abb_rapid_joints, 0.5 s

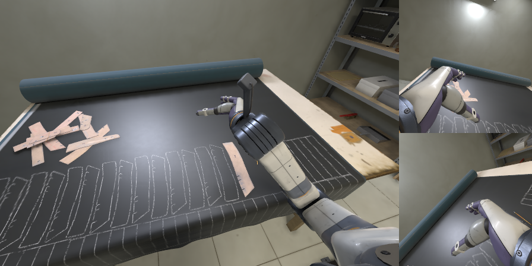R joints 32 28 -25 141 1 -97 120, 536 -160 253, 76 55 -34, 56 -82 -10, 96, tips 15 -12 123, 21 106 124, 4 106 125, -13 107 122, -28 104 102. L joints 19 35 40 115 75 -85 33, 501 403 282, 44 -74 -51, -89 -33 -30, 96, tips 15 12 123, 21 -106 124, 4 -106 125, -13 -107 122, -28 -104 102. Torso joints 689. Base. Head -14 43. Camera 131 -19 536, 71 -17 -68, -23 -97 0
T_ROB_R: MoveAbsJ [32.1,27.7,-25.4,141.1,0.9,-96.8,120.0], vmax, fine, tool0;
T_ROB_R: g_MoveTo 96.0;
T_ROB_R: Set_thumb [14.9,-12.0,123.1];
T_ROB_R: Set_index [21.1,105.6,124.2];
T_ROB_R: Set_middle [3.9,106.3,125.3];
T_ROB_R: Set_ring [-12.6,106.7,121.6];
T_ROB_R: Set_little [-28.1,104.3,102.2];
T_ROB_L: MoveAbsJ [19.4,34.5,40.2,115.0,74.9,-84.7,32.8], vmax, fine, tool0;
T_ROB_L: g_MoveTo 96.0;
T_ROB_L: Set_thumb [15.0,12.0,123.1];
T_ROB_L: Set_index [21.1,-105.6,124.2];
T_ROB_L: Set_middle [4.0,-106.2,125.3];
T_ROB_L: Set_ring [-12.6,-106.9,121.5];
T_ROB_L: Set_little [-28.2,-104.4,102.2];
Set_torso [689.5];
Set_base [0.0,0.0,0.0];
Set_head [-13.5,42.9];

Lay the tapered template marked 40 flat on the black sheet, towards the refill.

T_ROB_R: MoveAbsJ [31.7,28.0,-24.9,141.1,1.4,-96.4,120.0], vmax, fine, tool0;
T_ROB_L: MoveAbsJ [19.5,34.5,39.9,115.4,74.6,-84.7,33.2], vmax, fine, tool0;
Set_base [0.1,-46.9,0.0];
